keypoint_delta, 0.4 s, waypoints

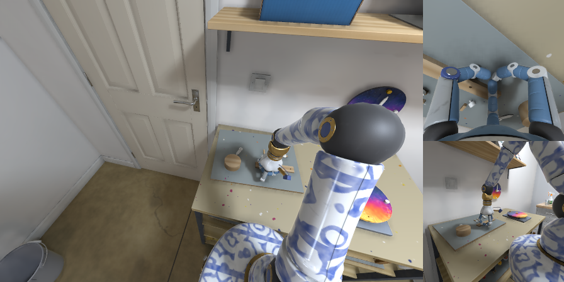R 254 668 389, 0 100 0, -100 0 8, 14, tips 0 -14 131, 14 6 132, -14 6 132. Base. Camera 685, 0 74 67, 100 0 0

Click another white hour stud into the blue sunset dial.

R500500500486500501514500499t500500500i494499497m506498497 B500500501
